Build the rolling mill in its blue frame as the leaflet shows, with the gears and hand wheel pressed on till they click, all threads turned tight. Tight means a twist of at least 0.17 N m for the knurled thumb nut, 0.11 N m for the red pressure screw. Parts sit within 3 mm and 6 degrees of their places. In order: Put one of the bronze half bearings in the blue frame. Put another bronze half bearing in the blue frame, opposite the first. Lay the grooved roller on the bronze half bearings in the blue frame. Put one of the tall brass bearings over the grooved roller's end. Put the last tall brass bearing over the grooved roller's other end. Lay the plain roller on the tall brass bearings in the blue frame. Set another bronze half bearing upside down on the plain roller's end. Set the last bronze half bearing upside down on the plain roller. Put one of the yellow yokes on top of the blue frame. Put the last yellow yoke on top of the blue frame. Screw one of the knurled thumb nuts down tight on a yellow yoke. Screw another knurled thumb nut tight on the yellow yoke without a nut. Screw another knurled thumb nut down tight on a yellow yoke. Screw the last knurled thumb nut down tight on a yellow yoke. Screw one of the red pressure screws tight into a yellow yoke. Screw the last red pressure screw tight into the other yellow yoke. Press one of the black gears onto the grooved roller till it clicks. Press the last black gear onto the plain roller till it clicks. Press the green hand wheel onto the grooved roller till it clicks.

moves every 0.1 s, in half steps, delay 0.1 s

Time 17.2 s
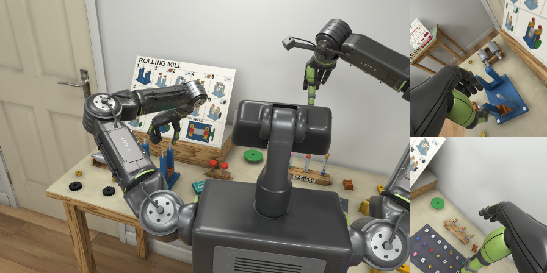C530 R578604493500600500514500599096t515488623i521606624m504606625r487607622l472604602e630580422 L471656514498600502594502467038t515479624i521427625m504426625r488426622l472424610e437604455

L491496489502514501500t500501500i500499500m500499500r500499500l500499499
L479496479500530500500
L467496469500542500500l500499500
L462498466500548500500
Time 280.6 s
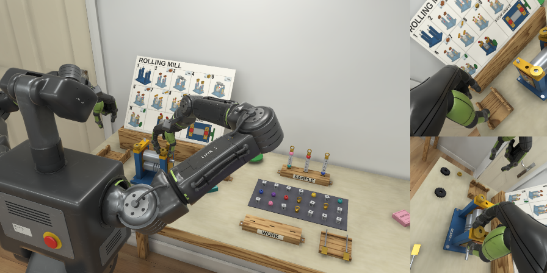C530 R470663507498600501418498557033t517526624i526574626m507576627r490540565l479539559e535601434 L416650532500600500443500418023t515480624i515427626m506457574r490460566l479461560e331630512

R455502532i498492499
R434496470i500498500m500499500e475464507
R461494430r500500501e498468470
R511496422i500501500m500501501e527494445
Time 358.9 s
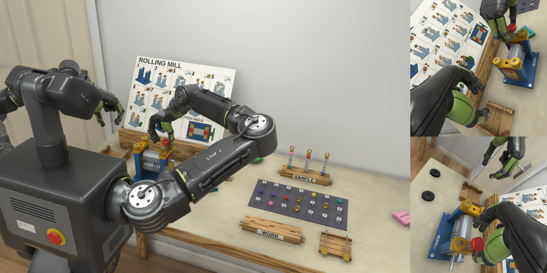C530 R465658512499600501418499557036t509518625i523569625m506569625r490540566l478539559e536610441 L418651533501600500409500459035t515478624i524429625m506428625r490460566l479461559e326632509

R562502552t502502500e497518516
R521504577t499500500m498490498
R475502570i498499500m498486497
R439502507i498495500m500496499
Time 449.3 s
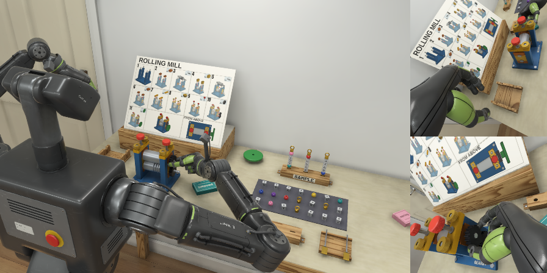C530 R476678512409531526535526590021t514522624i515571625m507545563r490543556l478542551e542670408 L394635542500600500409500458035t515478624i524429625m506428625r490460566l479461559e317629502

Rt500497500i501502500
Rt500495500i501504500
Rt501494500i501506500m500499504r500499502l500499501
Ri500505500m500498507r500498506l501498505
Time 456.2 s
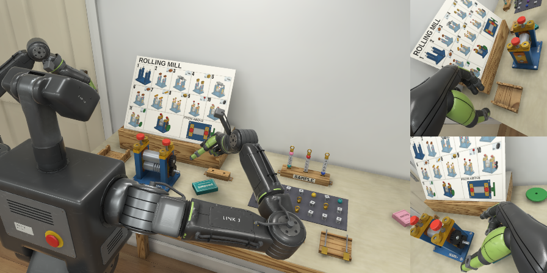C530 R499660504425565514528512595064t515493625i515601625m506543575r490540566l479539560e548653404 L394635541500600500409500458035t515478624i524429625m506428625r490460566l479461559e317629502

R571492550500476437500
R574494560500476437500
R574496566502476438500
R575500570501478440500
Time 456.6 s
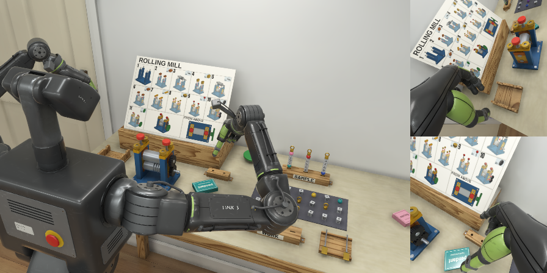C530 R515660514460592504513501599065t515493624i515601625m506543575r490540566l479539560e546651421 L394635542500600500409500458035t515478624i524429625m506428625r490460566l479461559e317629503

R574508574502480444500
R569520577502482451500
R564532580502484457500
R561542581503486463500e470492560
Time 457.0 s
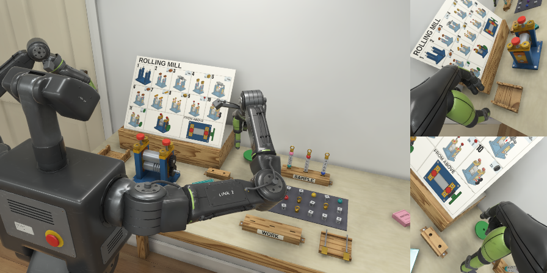C530 R532662530498600502497498600065t515493624i515601625m506543575r490540566l479539560e541647437 L394635542500600500409500458035t515478624i524429625m506428625r490460566l479461559e317629502

R558548580502488465500e466492559
R554548577503490468500
R548548569502490471500
R537550551502492480500
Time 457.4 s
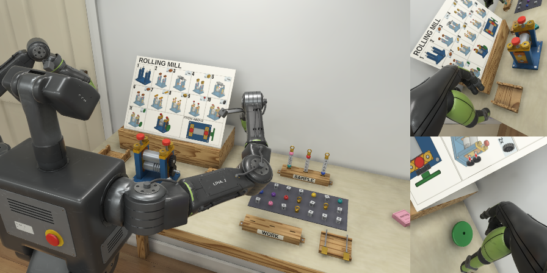C530 R545671548523597504487499599065t515493624i515601625m506543575r490540566l479539560e534645450 L394635542500600500409500458035t515478624i524429625m506428625r490460566l479461559e317628502

R524552532502496486500
R512552514504498493500
R503546503
R501528498
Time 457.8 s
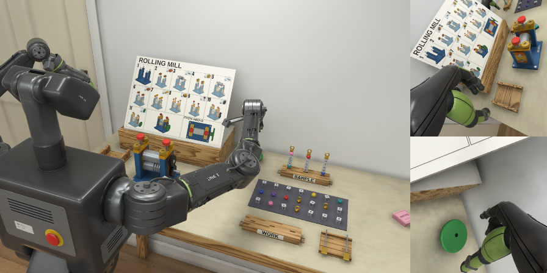C530 R551682556533594505483501598065t515493624i515601625m506543575r490540566l479539560e528647457 L394635542500600500409500458035t515478624i524429625m506428625r490460566l479461559e317628502

hold
hold
hold
R500516500
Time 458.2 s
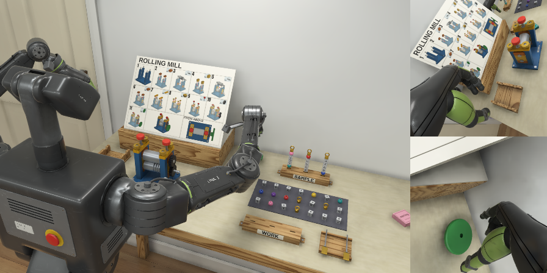C530 R551685556533594506483500598065t515493624i515601625m506543575r490540566l479539560e528649456 L394635542500600500409500458035t515478624i524429625m506428625r490460566l479461559e317628502

R498534501498502499500
R498542501
R498536499501500498500
R499528498
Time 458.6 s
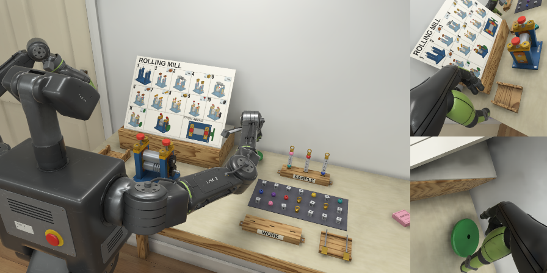C530 R551693557534594505484501599065t515493624i515601625m506543575r490540566l479539560e526651457 L394635542500600500409500458035t515478624i524429625m506428625r490460566l479461559e317628502

R499518498
R499512498
R501510498
hold
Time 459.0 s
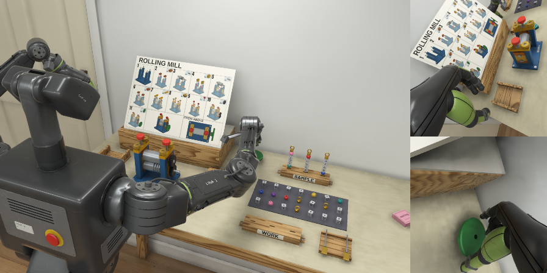C530 R551697557534594506483500599065t515493624i515601625m506543575r490540566l479539560e526654457 L394635542500600500409500458035t515478624i524429625m506428625r490460566l479461559e317628502

hold
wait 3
R499496496
hold
hold
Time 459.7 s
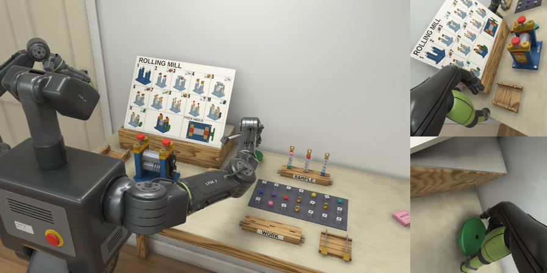C530 R551697557534594506483500599065t515493624i515601625m506543575r490540566l479539560e526654457 L394635542500600500409500458035t515478624i524429625m506428625r490460566l479461559e317628502

hold
Rt500511500i500490500
hold
Rt500509499i500490499
Rt500498500i501500500
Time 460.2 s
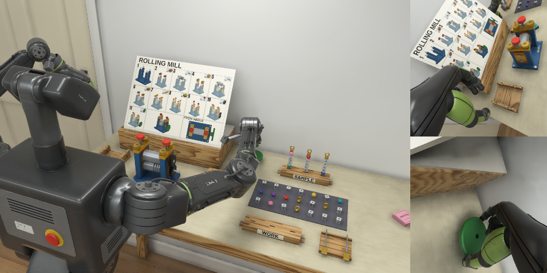C530 R551697557534594506483500599052t515501625i515593625m506543575r490540566l479539560e526654457 L394635542500600500409500458035t515478624i524429625m506428625r490460566l479461559e317628502

Rt500505501i501494501m500500498r500500498l500500499
Rt500514502i501487502m500500497r500500497l500500497
Rt500517501i500485501m500500497l501500497
Rt500518500i500483500m500500497r500500497
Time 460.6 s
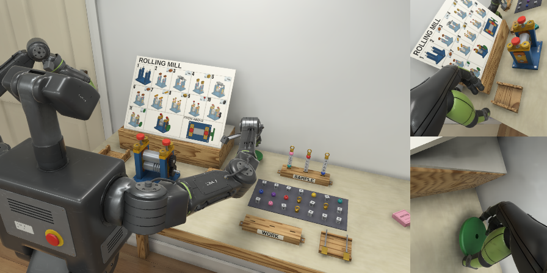C530 R551697557534594506483500599051t515501625i515591626m506543572r490540564l479539558e526654457 L394635542500600500409500458035t515478624i524429625m506428625r490460566l479461559e317628502

Rt501517500m500500497r500500497l501501498
Ri501483500m500500497l500500498
Rm500500497r500500497l500500498
R499488496m500500497l500500498
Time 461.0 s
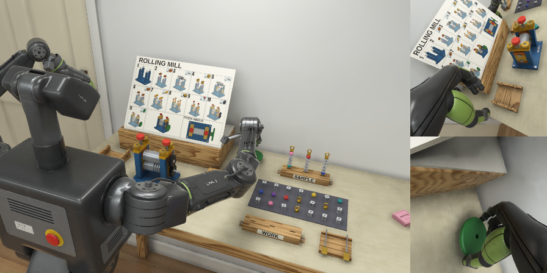C530 R551697557534594506483500599050t515502625i515591626m506544569r490540561l479540555e526654457 L394635542500600500409500458035t515478624i524429625m506428625r490460566l479461559e317628502

R499472496t500517500m500500497r500501497l500501498
R497454491501500502500
R489440482500502506500m500500497l500501498
R477438460502504515500m500501498r499501498e536484463
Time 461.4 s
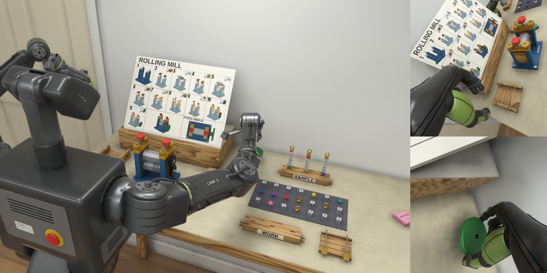C530 R550691556533594506483500599051t515502625i515591626m506544565r491541558l479541553e527652456 L394635542500600500409500458035t515478624i524429625m506428625r490460566l479461559e317628502

R461444436503506524500
R453452419502508528500
R449454414503508530500m500501499r500502499l500501499
R445458412502508534500
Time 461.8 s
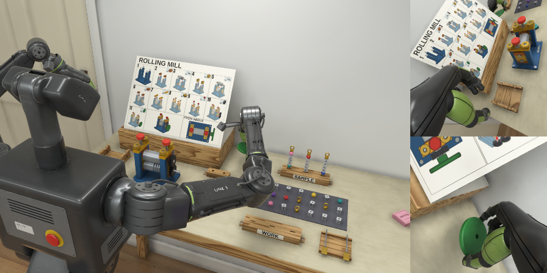C530 R541680542518598506488496599051t515502625i515591626m506545563r490542556l478541551e536651444 L394635541500600500409500458035t515478624i524429625m506428625r490460566l479461559e317629502

R441464411503508539500
R437470412503510545500
R434480413503512551500
R433488417506514558500e519506408
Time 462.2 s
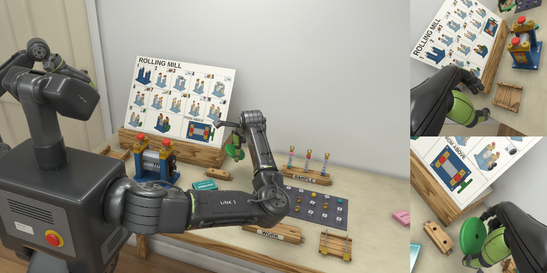C530 R528673524489599509497491600052t515502625i515591626m506545562r490543555l478542550e544653427 L394635542500600500409500458035t515478624i524429625m506428625r490460566l479461559e317629502

R431494423506516562500
R432498434506516564500
R436504448505516566500
R439506459507516567500
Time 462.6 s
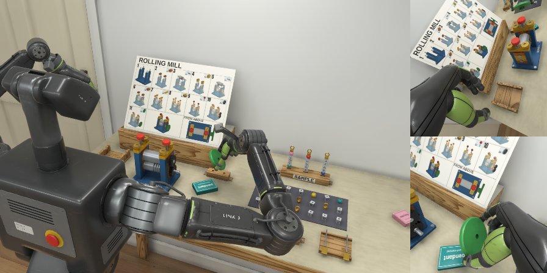C530 R512672509449585516513489599052t515502625i515591626m506545562r490543555l478542550e547654407 L394635541500600500409500458035t515478624i524429625m506428625r490460566l479461559e317629502

R439510465508516565500
R442518470506516562500
R444532477506514562500
R459550492506512550500
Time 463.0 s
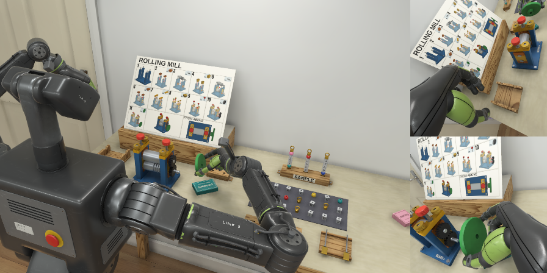C530 R499674502419552526528495596052t515502625i515591626m506545562r490543555l478542550e547654392 L394635542500600500409500458035t515478624i524429625m506428625r490460566l479461559e317629502

R481566513503508530500
R486560525500504513500
R476536524501502504500
R468512517
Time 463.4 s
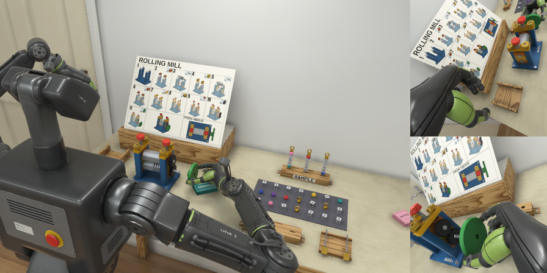C530 R493686505411534532534500594052t515502625i515591626m506545562r490543555l478542550e543666392 L394635542500600500409500458035t515478624i524429625m506428625r490460566l479461559e317629502

R467502511500500500500e504498522
R477498508e506492516
hold
hold
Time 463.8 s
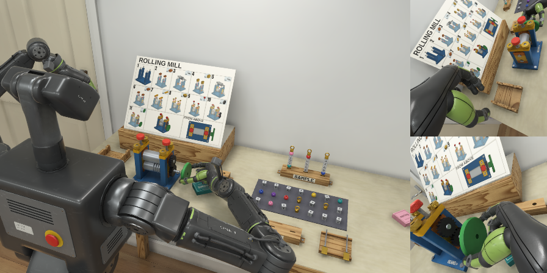C530 R488687508411533532534500594052t515502625i515591626m506545562r490543555l478542550e543667396 L394635542500600500409500458035t515478624i524429625m506428625r490460566l479461559e317628502

R499498498
hold
Rt502517500
hold
hold
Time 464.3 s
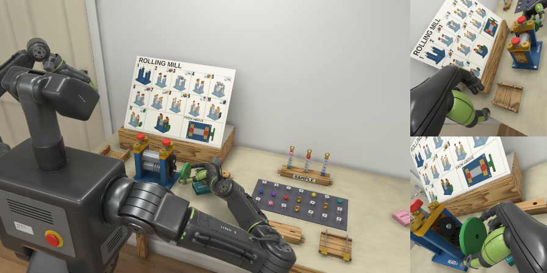C530 R487687508411533532534500594052t515502625i515591626m506545562r490543555l478542550e543667396 L394635542500600500409500458035t515478624i524429625m506428625r490460566l479461559e317628502

R500498500
hold
hold
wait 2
R498498501501500498500
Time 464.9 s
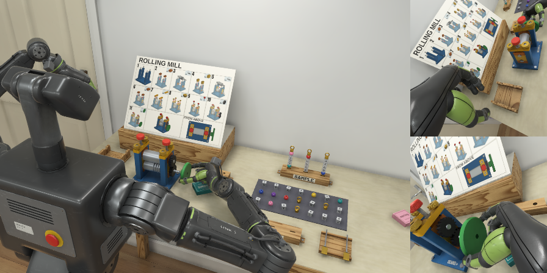C530 R488687508411533532534500594052t516502625i515591626m506545562r490543555l478542550e543667397 L394635542500600500409500458035t515478624i524429625m506428625r490460566l479461559e317628502

R495498503
R491498502
R489498501
R491498503
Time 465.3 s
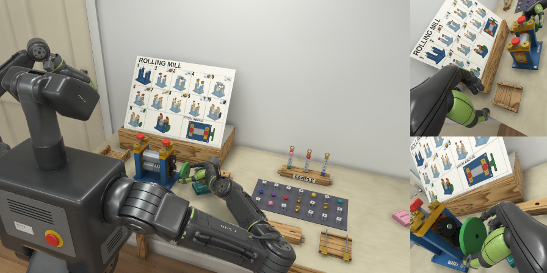C530 R486687509412534532534500594052t516502625i515591626m506545562r490543555l478542550e543667398 L394635542500600500409500458035t515478624i524429625m506428625r490460566l479461559e317628502

R491498503
R489498501
R489496501
R491498502
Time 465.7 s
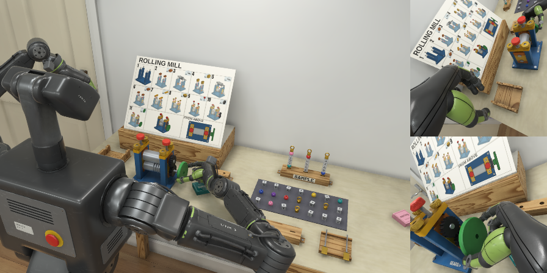C530 R484687509412534532534500594052t515502625i515591626m506545562r490543555l478542550e543667399 L394635542500600500409500458035t515478624i524429625m506428625r490460566l479461559e317628502

R491498503
R491496503
R491496502
R489498501
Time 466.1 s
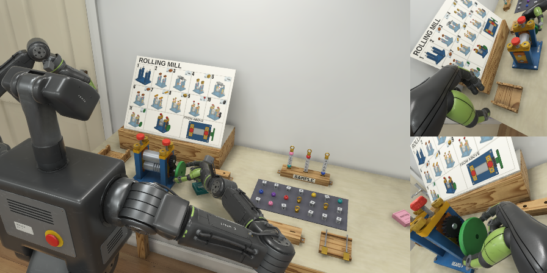C530 R482687510412534532534500594052t515501625i514591626m506545562r490543555l478542550e543667401 L394635542500600500409500458035t515478624i524429625m506428625r490460566l479461559e317628502

R491498502
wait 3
Rt501509501i501492501
Rt500499500i500499500
R499498498t500498500i500502500
Rt500496500i500504500
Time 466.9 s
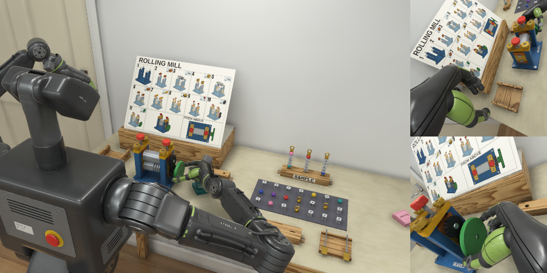C530 R481687511412534532534500594054t514500625i514591626m506545562r490543555l478542550e543667401 L394635542500600500409500458035t515478624i524429625m506428625r490460566l479461559e317628502

Rt500496500i500505500
R501498498m500499502r500499501l500499501
R510500495i500503500m500499505r500499502l501497503
R520500489t501499500i501502500m500500506r500498506l500499504
